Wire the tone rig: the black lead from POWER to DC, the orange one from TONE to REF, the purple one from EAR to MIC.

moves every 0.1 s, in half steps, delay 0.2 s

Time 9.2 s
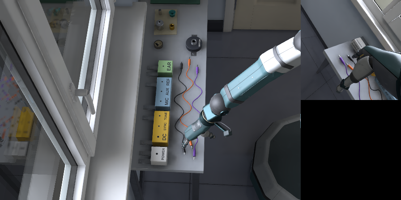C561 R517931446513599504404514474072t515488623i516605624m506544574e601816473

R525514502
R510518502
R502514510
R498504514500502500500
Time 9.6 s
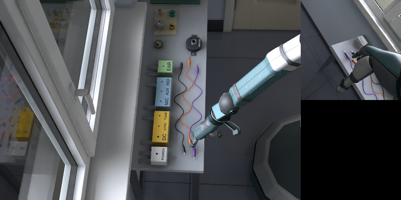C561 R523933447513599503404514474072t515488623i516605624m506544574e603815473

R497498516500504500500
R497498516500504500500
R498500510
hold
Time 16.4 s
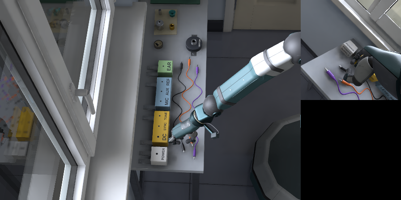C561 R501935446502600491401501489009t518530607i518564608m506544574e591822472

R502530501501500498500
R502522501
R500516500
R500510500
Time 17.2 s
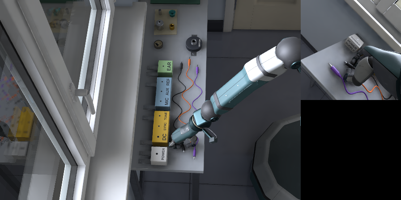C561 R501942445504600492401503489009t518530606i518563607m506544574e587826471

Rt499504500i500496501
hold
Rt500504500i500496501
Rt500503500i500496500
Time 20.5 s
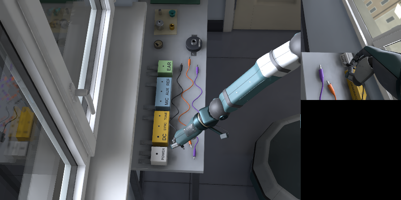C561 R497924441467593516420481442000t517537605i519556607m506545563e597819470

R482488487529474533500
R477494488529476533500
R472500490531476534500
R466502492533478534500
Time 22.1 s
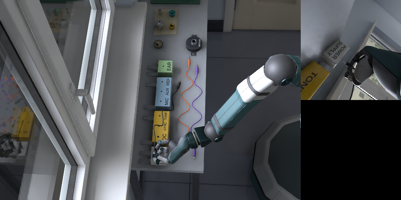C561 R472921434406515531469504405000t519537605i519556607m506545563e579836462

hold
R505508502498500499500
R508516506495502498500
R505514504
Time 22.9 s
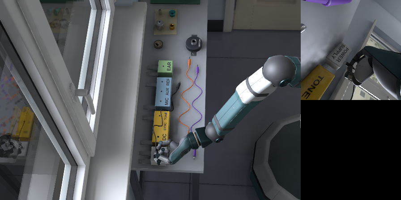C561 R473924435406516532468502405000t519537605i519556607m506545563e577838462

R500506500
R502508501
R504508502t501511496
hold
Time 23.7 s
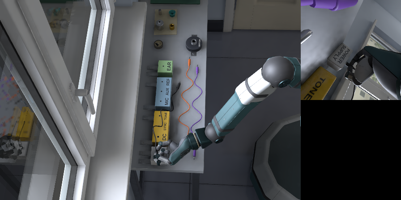C561 R473925435406516532468501405000t518537606i519556607m506545563e577838462

hold
R500504500497500492500
R502504501495502487500
R501504503494502484500
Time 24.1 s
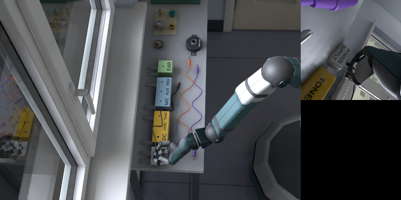C561 R473925435407517532468501405000t518537606i519556607m506545563e577838462

R501506503492504483500
R502508501494504484500
R502508501495502487500
R502508501497502492500
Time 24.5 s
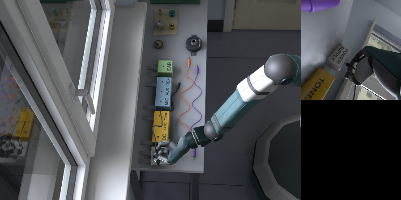C561 R474925435410529532466500406000t518537606i519556607m506545563e579835463

hold
hold
R502506501501500498500
hold
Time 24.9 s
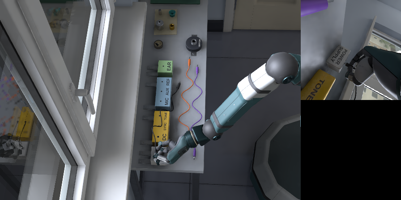C561 R474926435411533532466500406000t517537606i519556607m506545563e580835463

hold
R502510501
R502514501t503516491i504483487
R503520499t503517490i504482486
R502522501t504519489i505480485
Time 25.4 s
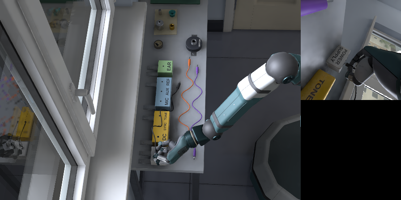C561 R473926435412534532465500406000t517537606i519556607m506545563e580835463

R502520501
hold
hold
hold
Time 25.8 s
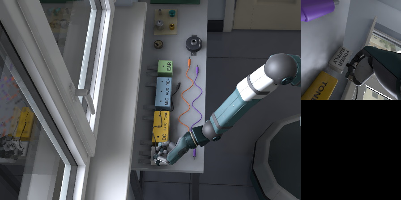C561 R473927435411533532466499406000t517537606i519556607m506545563e579836463

hold
R502510501t502510495i502489493
R502506501t500500499i500499500
R500504500t500498500i500502500
R499500502t500496501i497504499
Rt500490500i498511499m500499503
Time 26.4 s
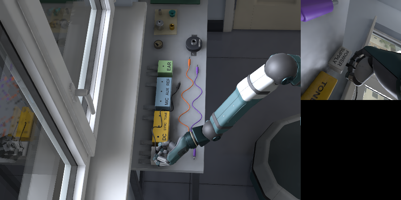C561 R474927435412534532466500406000t516536606i521556608m506545563e579835463

R500498500t498477504i496525501m500500506
R503498499t499479512i496529515m500500506
R507496499t499474517i497534517m500500506
R516494498t501472513i499524513m500500505
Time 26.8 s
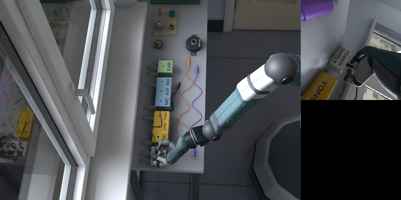C561 R474927435412534532466500406023t515521608i517573609m506544567e579835463

R524492500501498498500i501512503m500499505
R537486505502500495500t500488500i501505499
R546480514503500488500t500495499
R558476526500504480500t499498499
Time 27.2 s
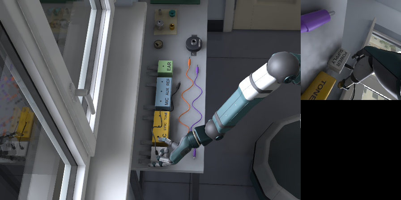C561 R478926435412535532466501406067t516491624i515602625m506544573e583831463

R564476539495508476500
R560480553485516474500
R550486564477524472500
R544488568474530471500
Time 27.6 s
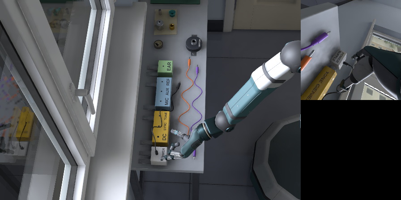C561 R491921441419548534463504407069t515488623i515602625m506543574e595820469

R542490569472532470500
R541490566473534473500
R538490567474534475500
R534494567475536478500
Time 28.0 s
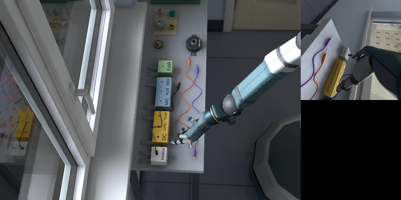C561 R501919455439570538444496417070t515488623i515602625m506543574e605814475

R529496568475536478500
R525500566477536479500
R519502565476538481500
R512504567478540481500
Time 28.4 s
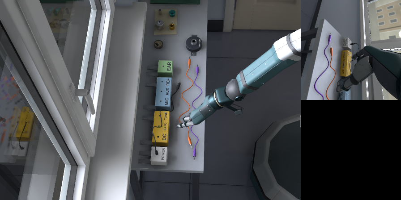C561 R510919469463586536423493436070t515488623i515602625m506543574e611811480

R510506566478540481500
R510508566479540482500
R509506568479540484500
R509508568479542484500
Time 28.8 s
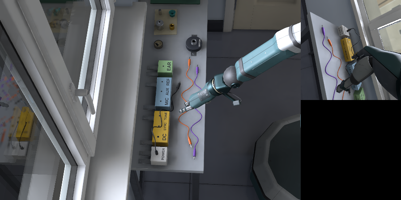C561 R513920482485595527407496463070t515488623i515602625m506543574e611811483

R508508565480542487500
R509508563482540487500
R510508561483538488500
R511508555485534489500
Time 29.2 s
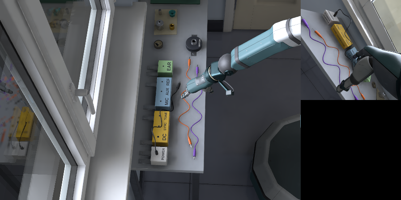C561 R516922495503599513400504493070t515488623i515603625m506543574e609811487

R508506547486530492500
R507504538490524493500
R505504528494516495500
R503502517496508498500
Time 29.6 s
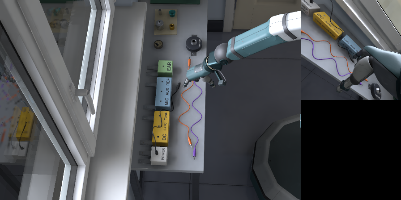C561 R518924505512599500402512517070t515488623i515603625m506543574e607812490

R501500507
R501500503500500500500
hold
hold
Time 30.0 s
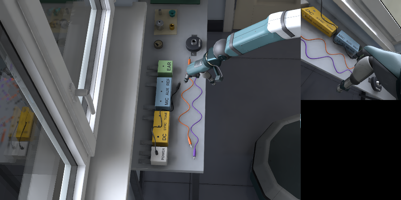C561 R518924508514599497404514522070t515488623i515603625m506543574e607813491

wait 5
R500510500
R500522500501500503500
R498530499
R501534498
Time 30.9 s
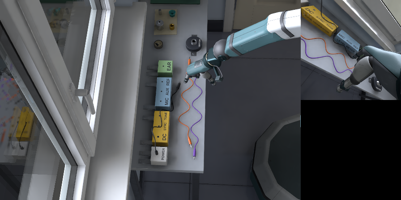C561 R518927508513599497403513522070t515488623i515603625m506543574e606813491

R500534500
R500530500
R500524500
R501516498
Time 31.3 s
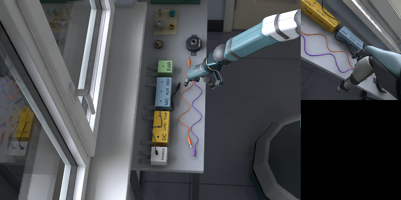C561 R518934508512599497403513522070t515488623i515603624m506543574e601816492

R508510497
R516502494
R521500492
R521500492500498500500
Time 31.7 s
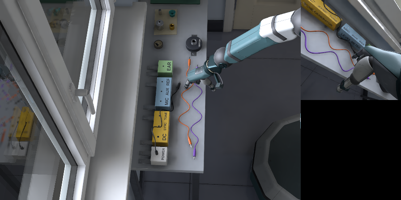C561 R520936507512599497403512522071t515488623i515604624m506543574e601816492

R519500491
R521500492
R518500493
R514498493
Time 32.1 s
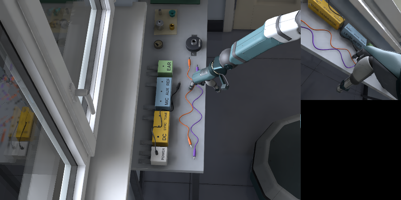C561 R524936505512599497403512521071t515488623i515604624m506543574e604814491

R503486497
R493474501500500500500
R480470506
R465472511501500503500
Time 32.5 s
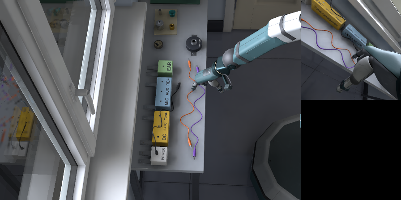C561 R526933504512599497403512521071t515488623i515604624m506543574e607813491

R450478513
R445482515501500503500
R448496514500500504500
R455508513
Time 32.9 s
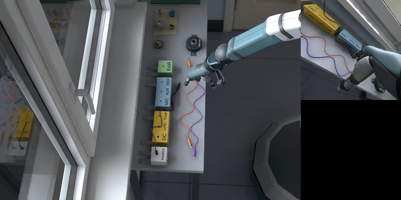C561 R516928507511599498403511521071t515488623i515604624m506543574e604814491

R470524509501500503500
R486534502
R496532500
R498524499
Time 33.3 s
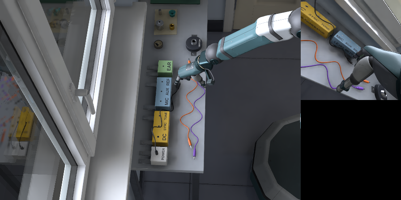C561 R509933509509600498403509521071t515488623i515604624m506543574e597818493

R507514499
R516502498500500500500
R521498496499500497500
R522498495
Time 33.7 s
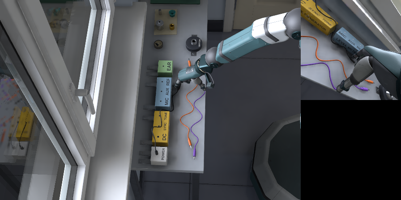C561 R510936508509600498403509521071t515488623i515604624m506543574e596819493

R522500495499500497500
R524498495499500497500
R521498496499500497500
R517500497499500497500
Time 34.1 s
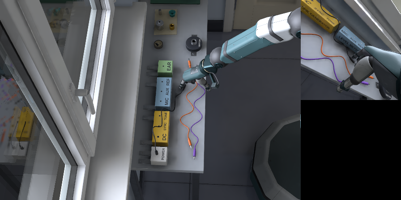C561 R515935507511599498403511521071t515488623i515604624m506543574e599817493

hold
R503500499
hold
hold
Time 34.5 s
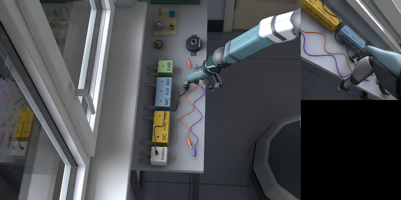C561 R517935507512599497403512522071t515488623i515604624m506543574e600816492

hold
hold
hold
hold
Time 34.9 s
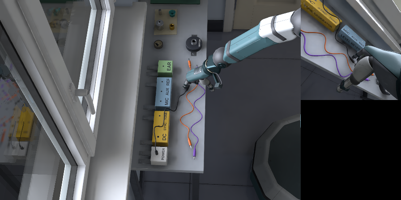C561 R517935507512599497403512522071t515488623i515604624m506543574e600816492

hold
R493486501t500513502i500492501
R488476503t500517499i500487501
R492478503t500517497i500488501
R499486502t500512491i500494499
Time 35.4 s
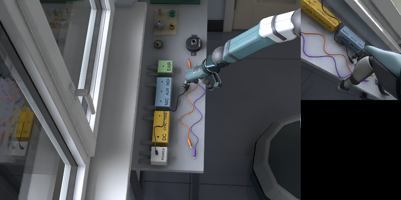C561 R516934507512599497403512521063t515494624i515599626m506543574e600816492

R502490501t501512485i500493490
R499488502502498501500t501510486i500490485
R494488504503496503500t501511491i501489483
R491490505504494506500t501511496i501491489
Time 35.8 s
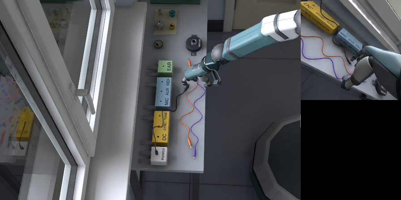C561 R516930507512599498403512521036t516513613i515585622m506543574e602815492

R486494507506494507500t501513499i501490496
R485498509506494505500i501490499
R486502507505494504500t500501499i500498499
R486504507505494504500t500502498i501493497m500500498
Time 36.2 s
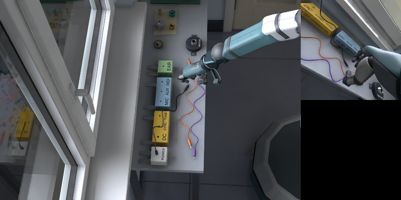C561 R513929509507600502402507517014t517528607i517571608m506543574e602815492

R484504506504496506500t500498500i501495500m500501500
R486504507504496506500i500496501
R489504506505496504500t500501501i500498502m500500501
R489502506505496504500t501505498i501495498m500500499
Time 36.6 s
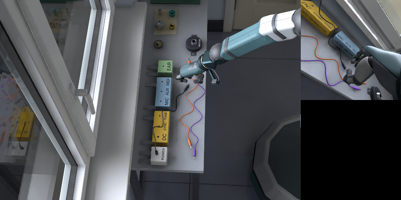C561 R510930510503600506401503514012t517528606i518565607m506544574e600816493

R491502505t501513495i502488494m500500497
R494502504502498501500t500502499i500497499m500500501
R497502501502498501500t500498502i499504502
Rt500494503m500500502
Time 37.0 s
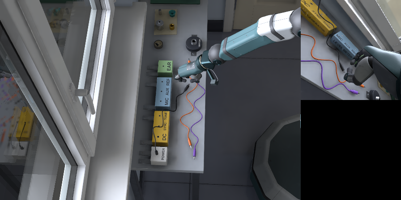C561 R508930512501600508401501512000t518536603i519557604m506544572e599817493

hold
hold
hold
R497512497499500502500
R494526493500500504500
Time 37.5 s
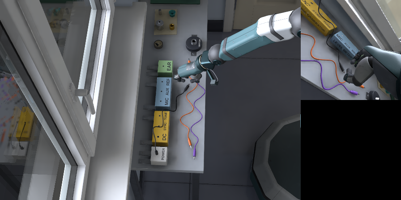C561 R507930512501600509401500511009t518530606i518564608m506544574e599817493

R492534492500498504500
R493534490500498504500
R494534493
R497530497
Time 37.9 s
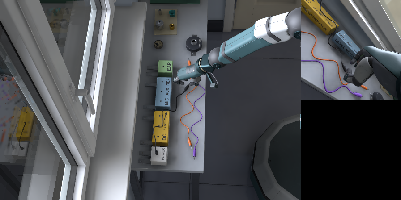C561 R506936510499600509401498510009t518530606i518564608m506544574e594820493

R498524499
R500516500
R500508500
hold
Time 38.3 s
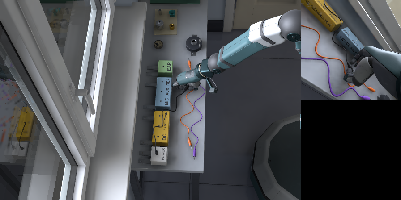C561 R506942509498600509401497510009t518530606i518564608m506544574e591822494

hold
hold
Ri500500501
hold
hold
Rt500505500i500495500
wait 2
Ri500495500
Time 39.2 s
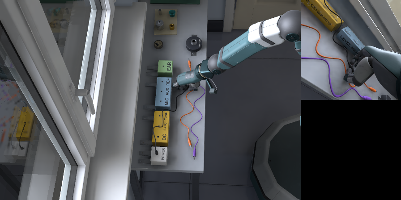C561 R505942509497600509401497510005t517533606i518561607m506544574e591822494

hold
Rt500498500i500500501
Rt501504498i501495498m500500499
Rt502510495i502491495m500500497
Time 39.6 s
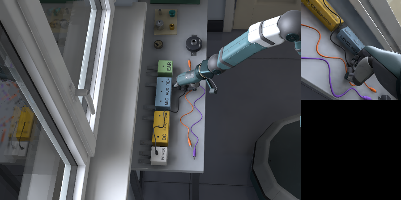C561 R505942509497600509401497510002t517534606i518558607m506544574e591822494

Rt502514493i503487493
Rm500500497
Rm500500497
Rt502512494m500500497
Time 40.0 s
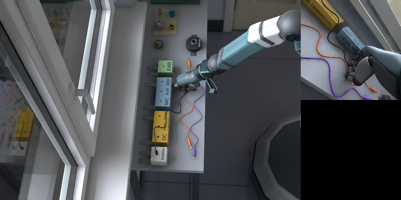C561 R505942509497600509401497510000t518536605i519556606m507544571e591822494

Ri503488494m500500497
Rt502512494m500500497
hold
R502492501t502513494m500500497
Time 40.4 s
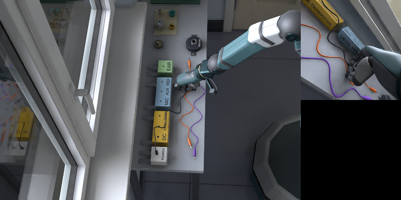C561 R505942509497600509401496510000t518536605i519555607m507544567e591822494

R502470501
R497450492498502505500
R494446475491508511500t502513493i503487492m500501498
R492454455483514519500
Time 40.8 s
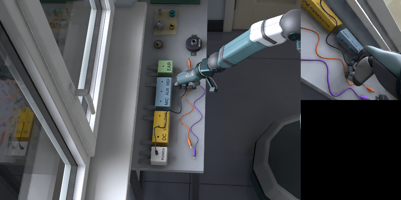C561 R505936509496600508401495511000t517537605i519556607m507544565e594820493

R488466438475518526500
R487472431469520530500
R484476427466520531500
R484478427465518530500
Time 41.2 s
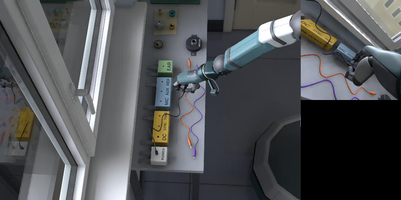C561 R502928496479597493405481526000t517537605i519556607m507545563e599816489

R484480427463514529500
R482484428461512529500
R476488430459510528500
R469492432457510527500
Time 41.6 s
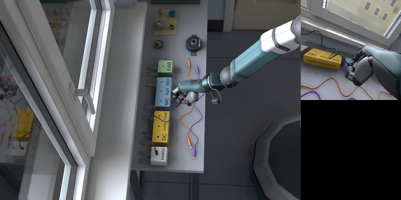C561 R498923480456585471415471543000t517537605i519555607m507545563e598817485

R464498434456508524500
R461502435455506524500
R459504436455504524500
R459506440455502522500
